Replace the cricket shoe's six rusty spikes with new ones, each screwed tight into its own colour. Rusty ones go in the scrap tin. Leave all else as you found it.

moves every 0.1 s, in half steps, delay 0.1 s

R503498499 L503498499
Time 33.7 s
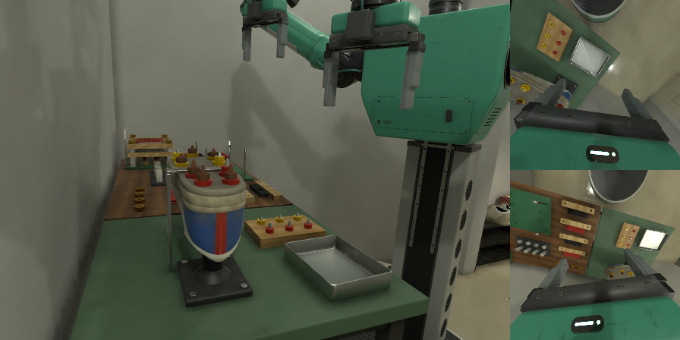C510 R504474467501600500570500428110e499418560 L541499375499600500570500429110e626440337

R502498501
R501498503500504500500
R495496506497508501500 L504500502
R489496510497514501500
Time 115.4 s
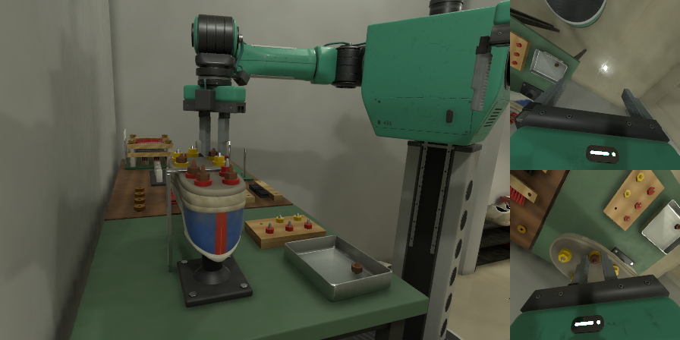C510 R482527408500600501589500455025e473470502 L587499355500600500570500429110e677446330

R502498501498622499500
R501496503500622500500
R501498503500622500500
R501500503500620500500
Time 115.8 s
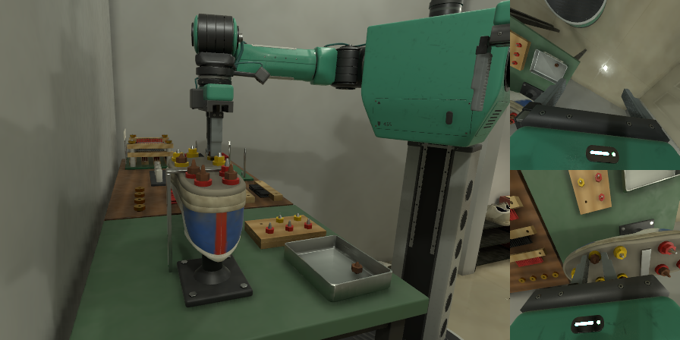C510 R482527408500600500522500402025e473469502 L587499355500600500570500429110e677446330

R501500503498620499500
R502498501498622499500e501498494
R502498501500622500500
R502498501500620500500
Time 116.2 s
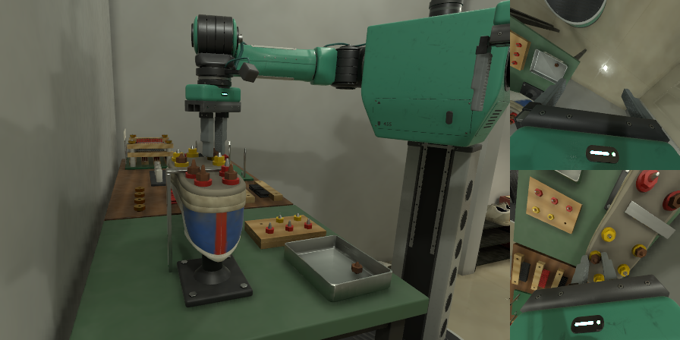C510 R482527408500600500437500422025e473469502 L587499355500600500570500429110e677446330

R501500503500620500500
R499498502500622500500
R499498502499622502500e501494498
R501498503497620501500
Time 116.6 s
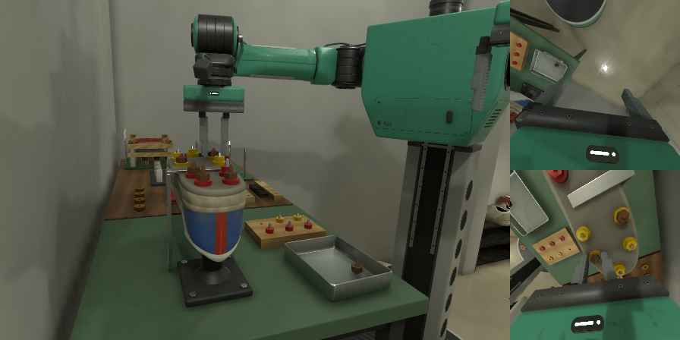C510 R482527408500600501400500501025e473470501 L587499355500600500570500429110e677446330

R501498503498620499500
R502496501498620499500
R502498501500622500500
R501498503500622500500
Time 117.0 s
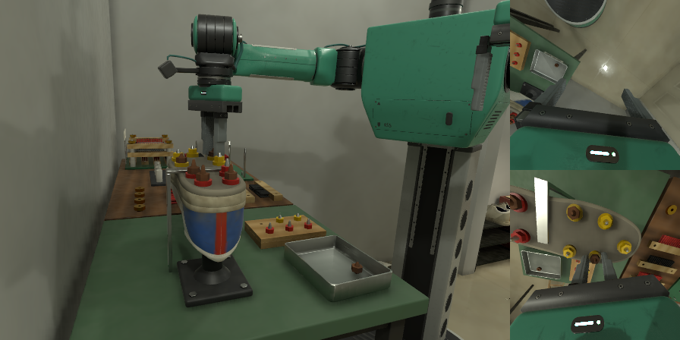C510 R482527408500600500438500578025e473469502 L587499355500600500570500429110e677447331

R501500503500622500500e501494494
R501500503500620500500
R502498501498618499500
R501498503498604499500
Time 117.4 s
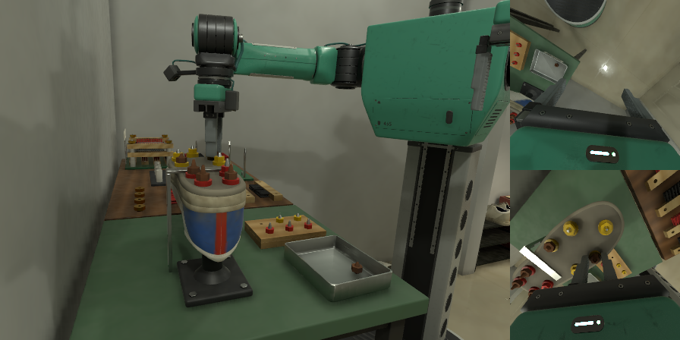C510 R482527408499600500522500597025e473468501 L587499355500600500570500429110e677446330

R501498503500584500500
R501498503500550500500
R502498501500518500475
hold
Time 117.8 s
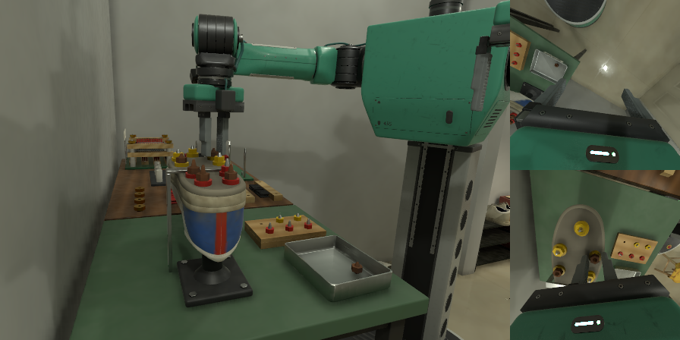C510 R482527408500600500574500567025e473468502 L587499355500600500570500429110e677446330

hold
hold
hold
hold
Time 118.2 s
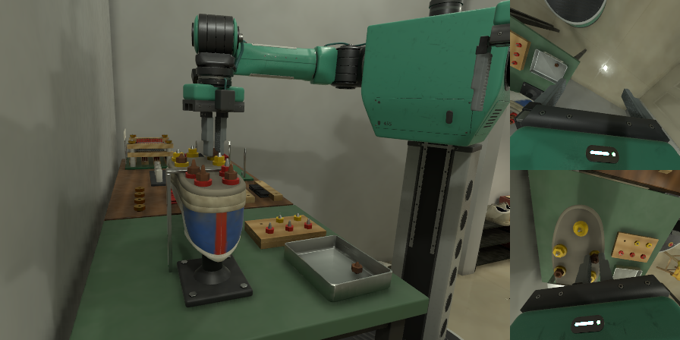C510 R482527408500600500575500566015e473468501 L587499355500600500570500429110e677446330

R501498503500450500500
R501498503500400500500
R501498503500382500500e501498494
R501498503500380500500
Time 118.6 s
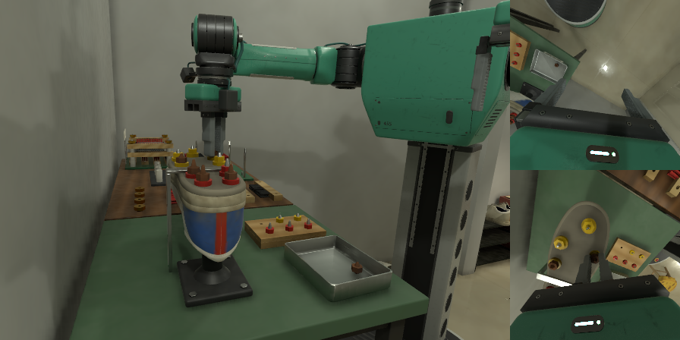C510 R482527408500600500547500588015e473469502 L587499355500600500570500429110e677446330

R501498503500380500500
R501498503500378500500
R502498501499380502500
R502498501499378502500e501500494
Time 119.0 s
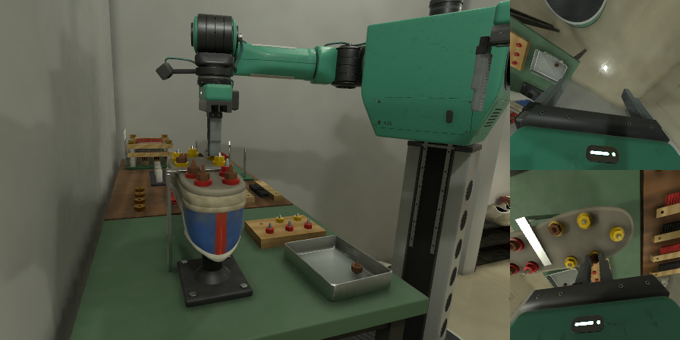C510 R482527408500600501461500592015e473469502 L587499355500600500570500429110e677446330

R502498501500378500500
R502498501500378500500
R502498501500380500500
R502498501500380500500
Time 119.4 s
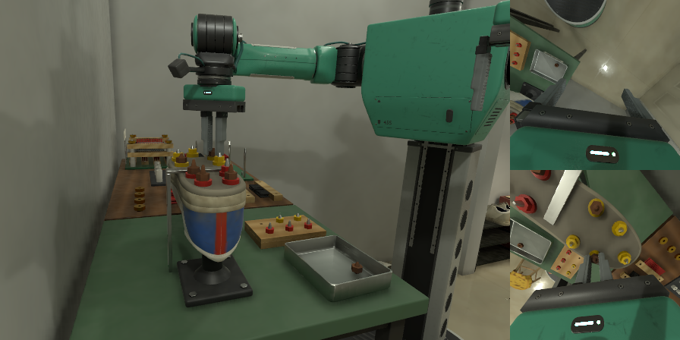C510 R482527408500600500404500526015e473469502 L587499355500600500570500429110e677446330

R502498501500378500500e501498498
R502498501499378502500
R502498501499380502500
R502498501500380500500
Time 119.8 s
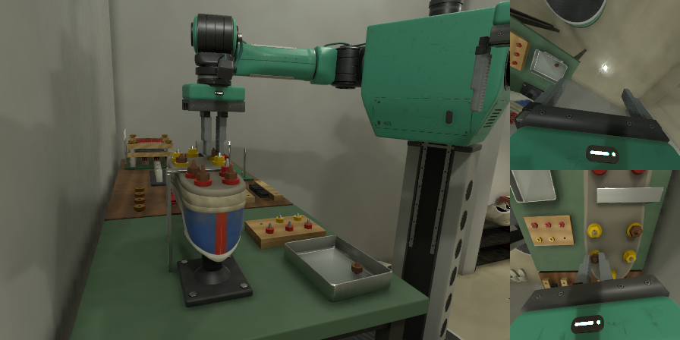C510 R482527408500600500419500441015e473469502 L587499355500600500570500429110e677446330

R502498501500378500500
R504498502500378500500e501500494
R504498502500380500500
R504498502500378500500
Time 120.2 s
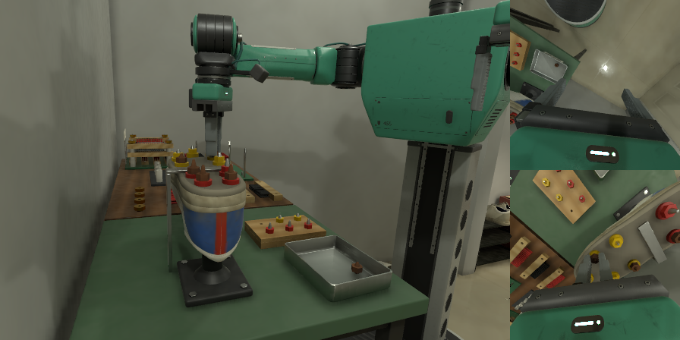C510 R482527408500600500495500400015e473469502 L587499355500600500570500429110e677446330

R504498502500378500500
R504498502500382500500
R504498502500396500500e501498498
R503498504500416500510
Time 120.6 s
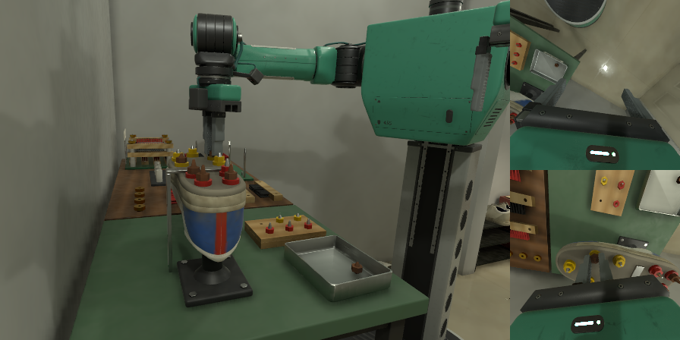C510 R482527408500600500575500433015e473470501 L587499355500600500570500429110e677446330

R503498504500450500500
hold
hold
hold
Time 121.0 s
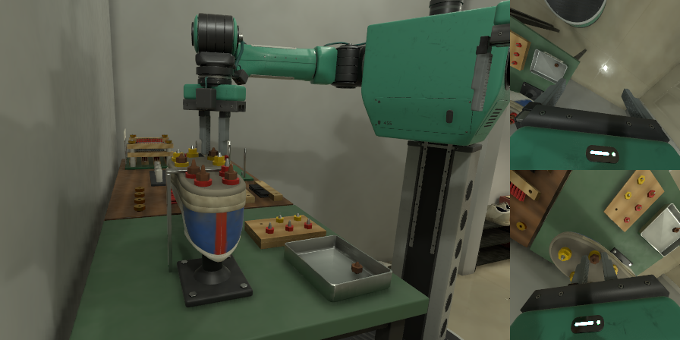C510 R482527408500600500595500468025e473469502 L587499355500600500570500429110e677446330

hold
R502498501500550500500
R502498501500600500500
R501498503500618500500
R501500503500620500500e501494498
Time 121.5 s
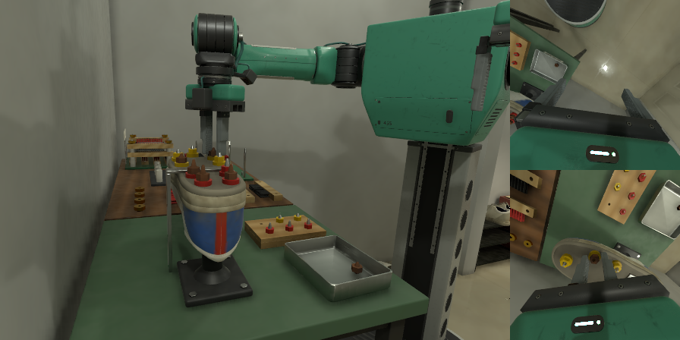C510 R482527408500600500577500437025e473470501 L587499355500600500570500429110e677446330

R501500503500622500500
R500496500498622499500
R502498501498622499500
R501500503500620500500
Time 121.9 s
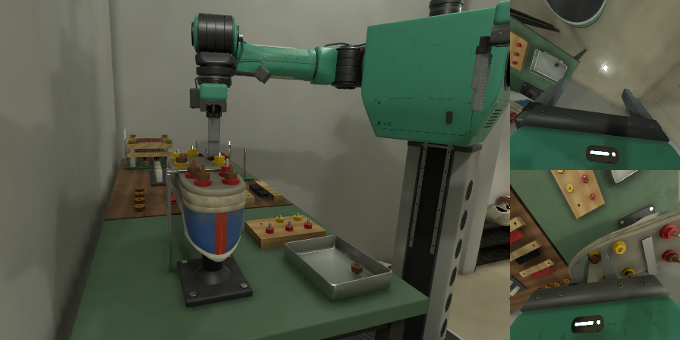C510 R482527408500600500499500400025e473469501 L587499355500600500570500429110e677446330

R501498503500620500500
R501498503500622500500e501496494
R501498503500622500500
R502498501497620501500
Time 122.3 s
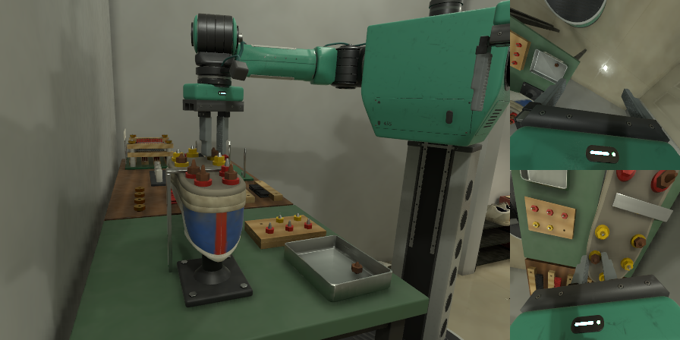C510 R482527408500600501421501439025e473469501 L587499355500600500570500429110e677446330

R502500501497620501500
R501498503500622500500
R501496503501622498500e501496494 Le496500500
R502498501498620499500
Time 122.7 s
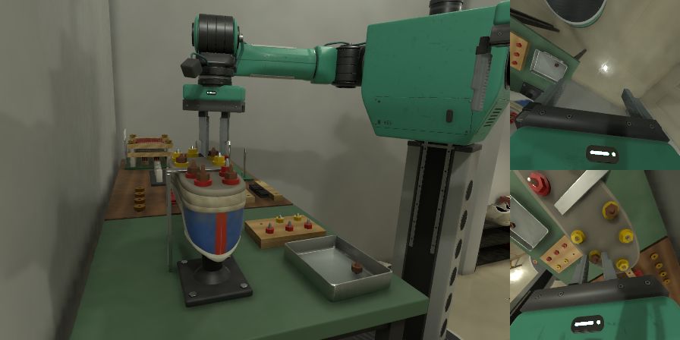C510 R482527408500600500403500523025e473469502 L587499355500600500570500429110e677446330

R502498501499620502500
R501498503500620500500
R501498503500622500500e501496498
R501500503498622499500
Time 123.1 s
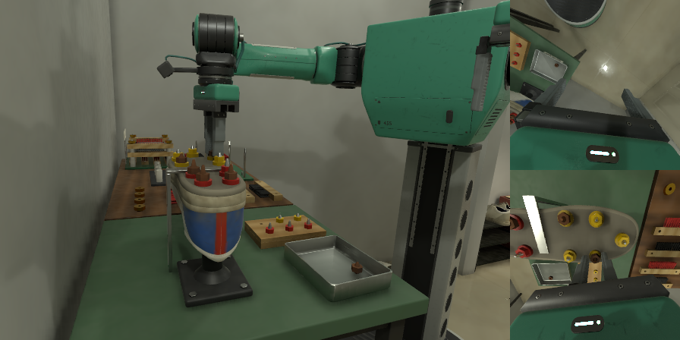C510 R482527408500600500457500590025e473469501 L587499355500600500570500429110e677446330

R502498501498622499500
R501496503500618500500
R501498503500604500500
R502498501500584500500
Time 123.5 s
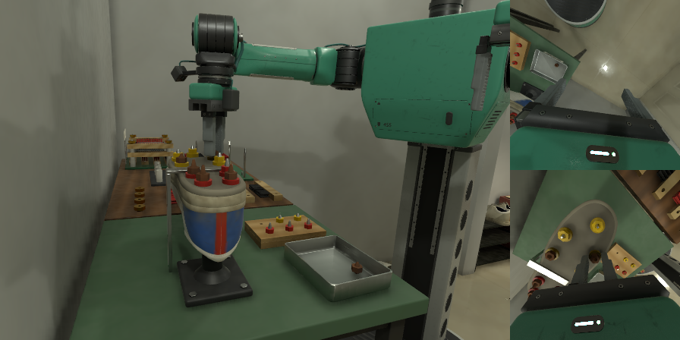C510 R482527408500600500544500590025e473468502 L587499355500600500570500429110e677446331

R502498501500550500500e501496494
R501498503500518500475
hold
R501500503
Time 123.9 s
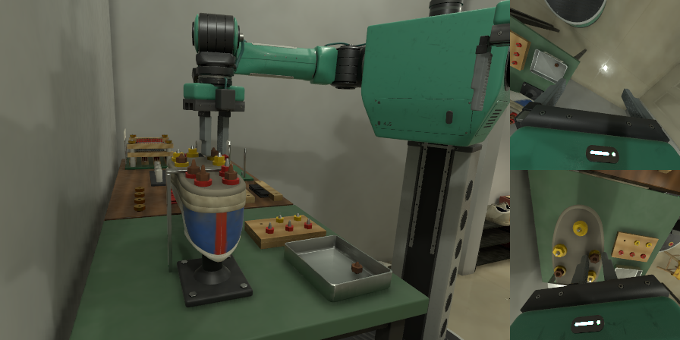C510 R482527408499600500576500566017e473468501 L587499355500600500570500429110e677446330

hold
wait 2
R501500503500450500500
R501500503500400500500
R501500503500380500500
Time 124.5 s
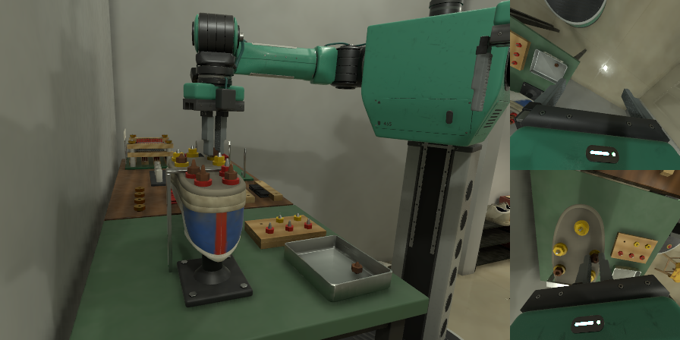C510 R482527408499600500566500575015e473468501 L587499355500600500570500429110e677446330

R501500503500378500500
R501500503500378500500e501500494
R501500503500378500500
R501500503502380501500
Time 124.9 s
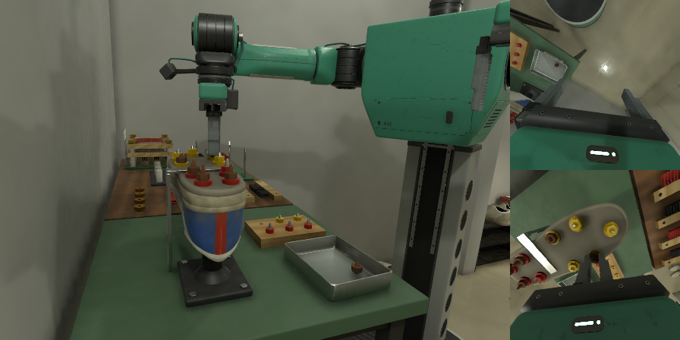C510 R482527408500600500482500598015e473469502 L587499355500600500570500429110e677446330

R501500503502380501500
R502500501500378500500
R502500501500378500500e501500494
R502500501499378502500 Le495508497
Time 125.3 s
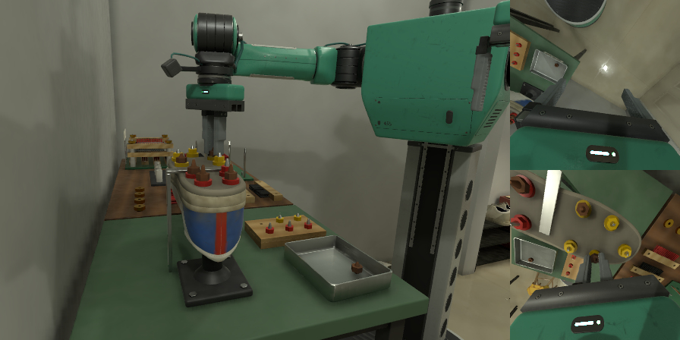C510 R482526408500600501412500548015e473469502 L587499355500600500570500429110e677446330

R502500501499378502500
R502500501500378500500
R502500501500380500500e501500494
R502500501500380500500
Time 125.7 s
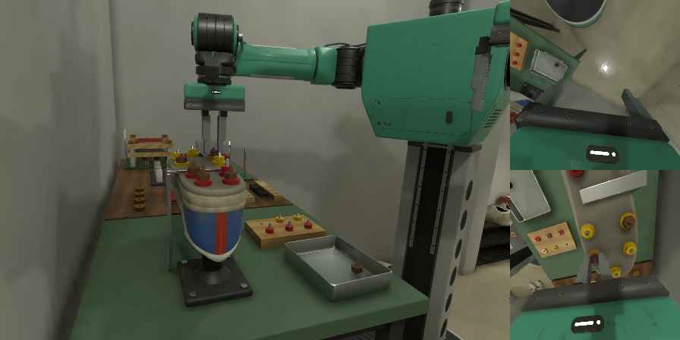C510 R482526408500600500408500461015e473469502 L587499355500600500570500429110e677447330

R502500501500378500500
R504500502500378500500
R504500502499378502500
R504500502500378500500e500498496 Le496500500
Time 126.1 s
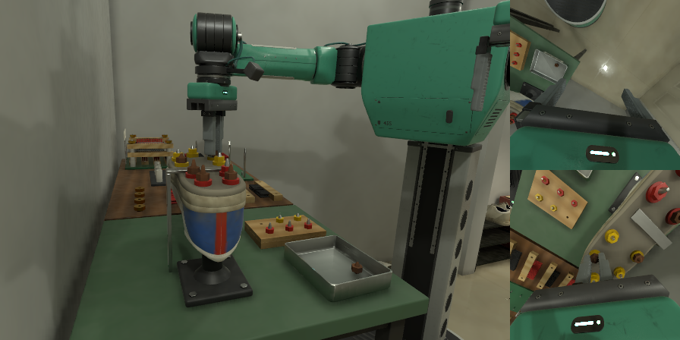C510 R481526408500600501473501404015e473469502 L587499355500600500570500429110e677447330

R504500502500380500500
R504500502500378500500
R504500502500382500500
R504500502500394500500
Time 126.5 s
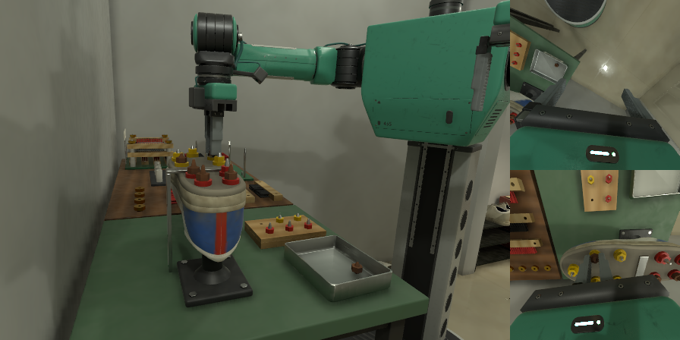C510 R481526408500600500558500419015e473469502 L587499355500600500570500429110e677447330

R503500504500414500510
R503500504500450500500
R503498504500482500500
hold
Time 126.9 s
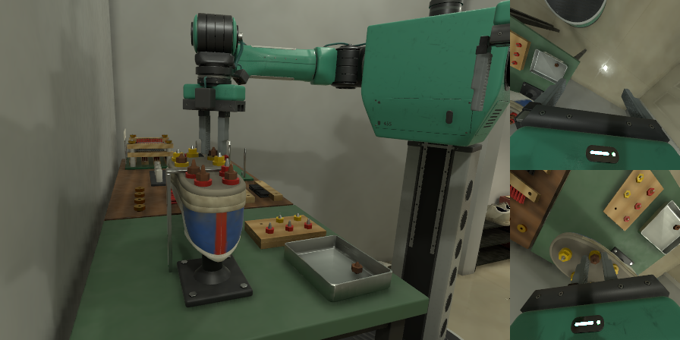C510 R482527408500600500594500467025e473470502 L587499355500600500570500429110e677447330

hold
hold
R500498500500550500500e501496494
R500498500500600500500
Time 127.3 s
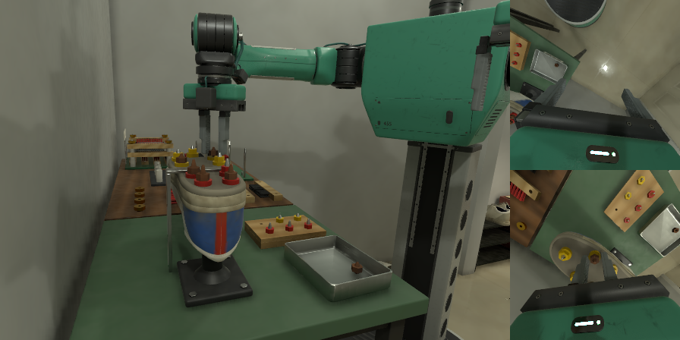C510 R482526408500600500593500465025e473470502 L587499355500600500570500429110e677447330

R501498503500618500500
R501500503500620500500
R501498503500620500500e501498498
R502498501498622499500
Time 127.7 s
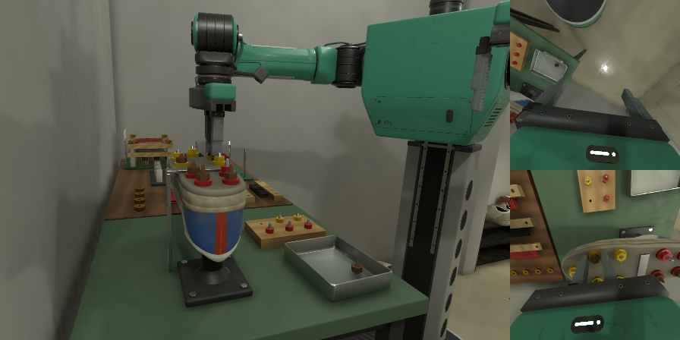C510 R482526408500600501533501406025e473470501 L587499355500600500570500429110e677446330

R502498501498622499500
R501498503500620500500
R501498503500620500500e501496494
R502498501500622500500
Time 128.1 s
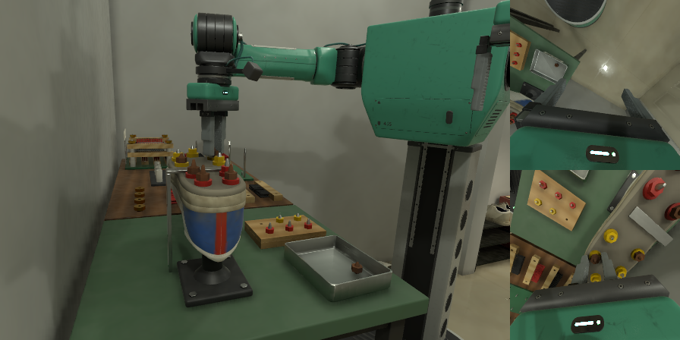C510 R482527408500600501447501415025e473470502 L587499355500600500570500429110e677447330

R502498501500622500500
R501500503500620500500
R501498503497620501500e501496498 Le496500500
R501498503497620501500
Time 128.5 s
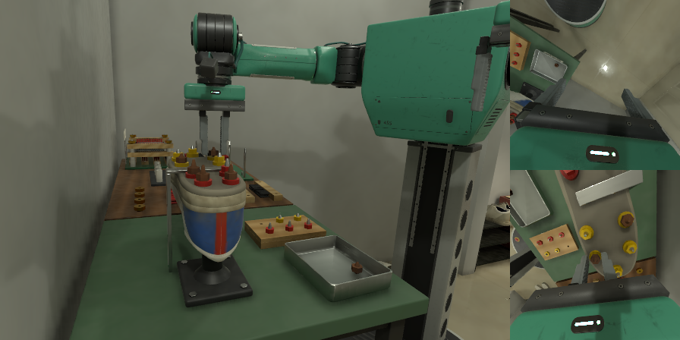C510 R482527408500600501401500489025e473469501 L587499355500600500570500429110e677446330

R501496503500622500500
R501498503501622498500
R502500501500620500500
R502500501500620500500e501496498
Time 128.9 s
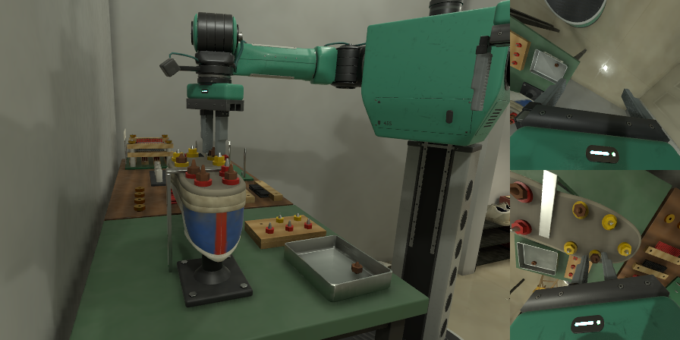C510 R482526408500600500429500571025e473469502 L587499355500600500570500429110e677446330

R502498501500622500500
R501496503500622500500
R501496503498620499500
R501498503498618499500
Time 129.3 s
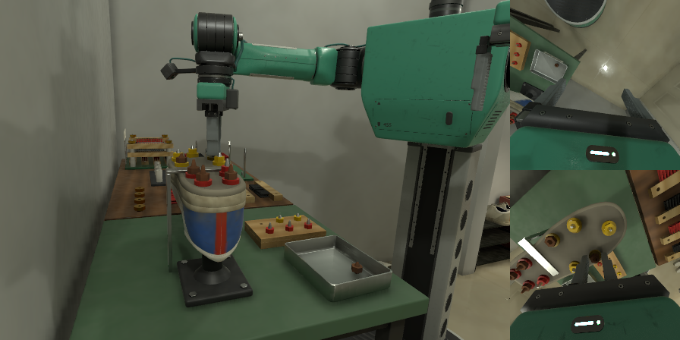C510 R482526408500600501511499599025e473468501 L587499355500600500570500429110e677447330

R501500503500604500500
R502500501500584500500e501494494
R502498501500550500500
R502496501500518500475
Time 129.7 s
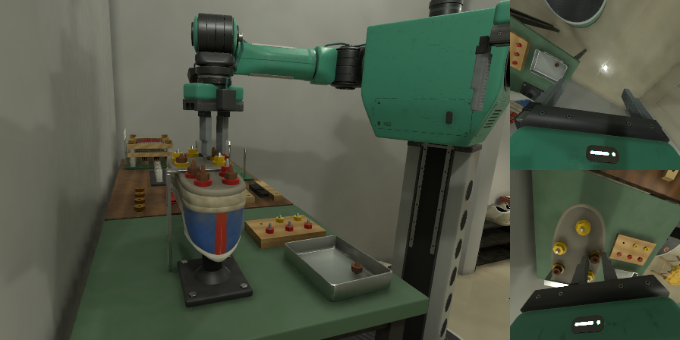C510 R482526408500600500573500569025e473468502 L587499355500600500570500429110e677446330

hold
hold
hold
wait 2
R501498503500450500500
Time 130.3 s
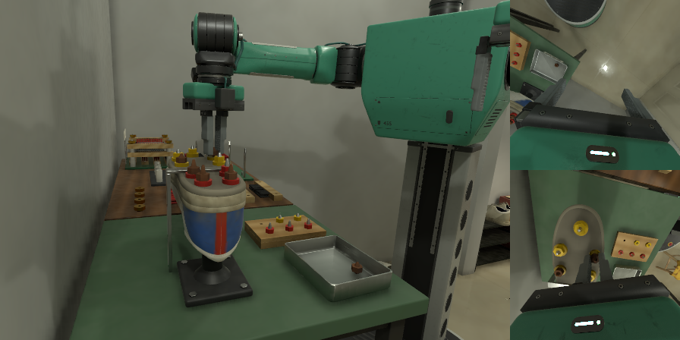C510 R482526408500600500575500566015e473467501 L587499355500600500570500429110e677446330

R501498503500400500500
R501498503500382500500
R501498503499380502500
R501498503499380502500
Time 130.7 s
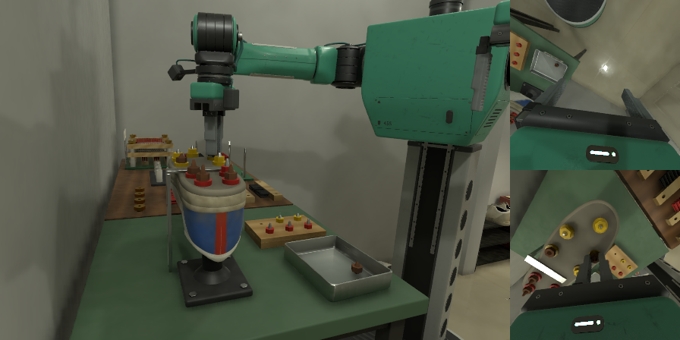C510 R482526408500600500516500599015e473468502 L587499355500600500570500429110e677446330

R501498503499378502500e501500494
R499498502500378500500
R500498500500378500500
R500498500499378502500
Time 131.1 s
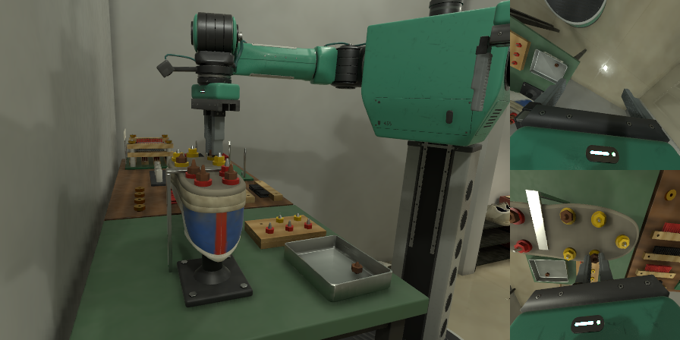C510 R482526408501600501432500574015e473468502 L587499355500600500570500429110e677446330

R502498501499378502500e501500494
R502498501499378502500
R502498501500378500500
R502498501500378500500
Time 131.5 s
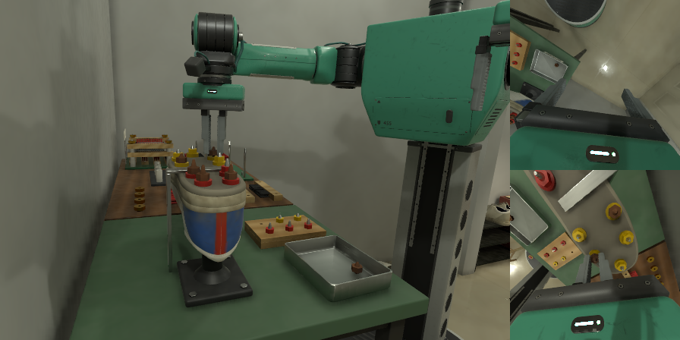C510 R482526408500600500400500493015e473469502 L587499355500600500570500429110e677446330

R502498501500378500500e501500494
R502498501500380500500
R502498501500380500500
R504498502500378500500
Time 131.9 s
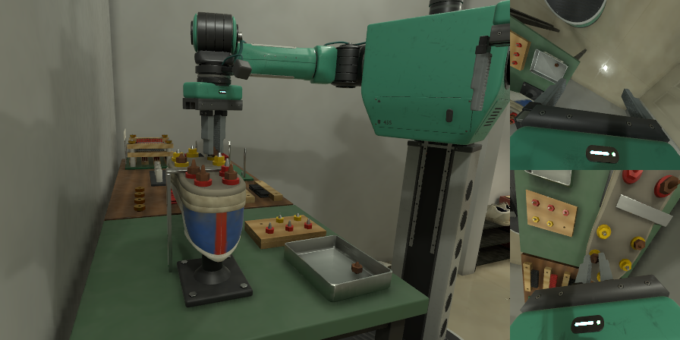C510 R481526408500600501443500418015e473469502 L587499355500600500570500429110e677446330

R504498502500378500500
R504498502500378500500e501498498
R504498502500380500500
R504498502500380500500
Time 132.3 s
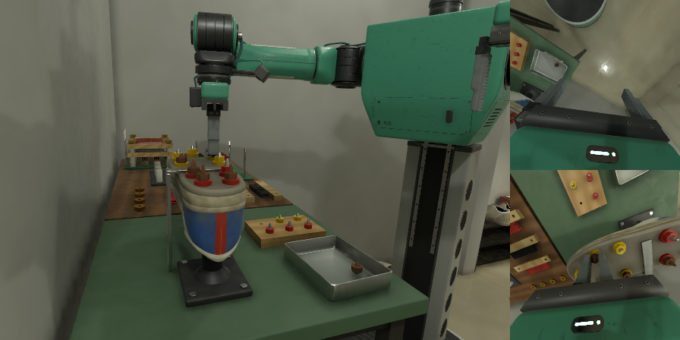C510 R481526408500600500529500404015e473469502 L587499355500600500570500429110e677446330

R504498502500382500500
R504498502500396500500
R503498504500416500510
R503498504500450500500
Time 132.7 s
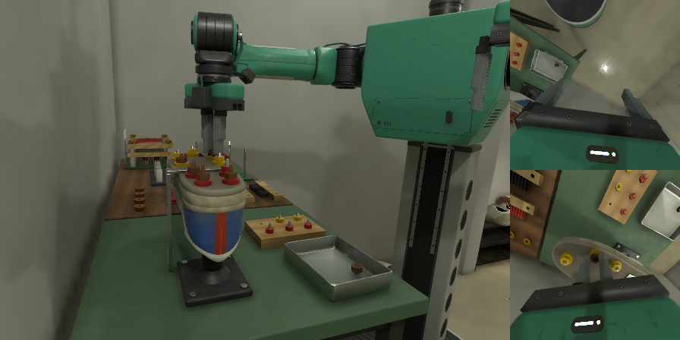C510 R482526408500600500589500455015e473470502 L587499355500600500570500429110e677446330

hold
hold
hold
hold
R502500501500550500500e501496494
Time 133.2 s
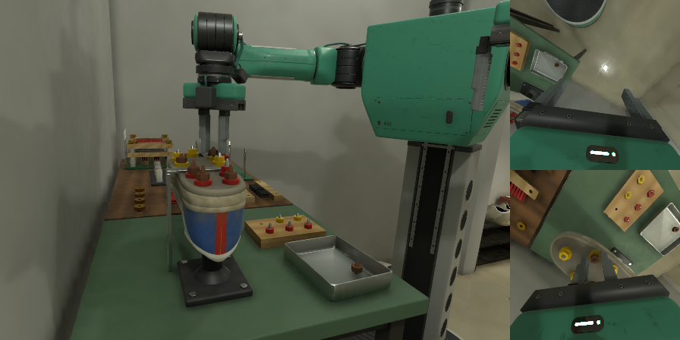C510 R482526408500600500595500468025e473470502 L587499355500600500570500429110e677446330

R502498501500600500500
R501498503500620500500
R501498503500620500500
R501498503498620499500e501496498
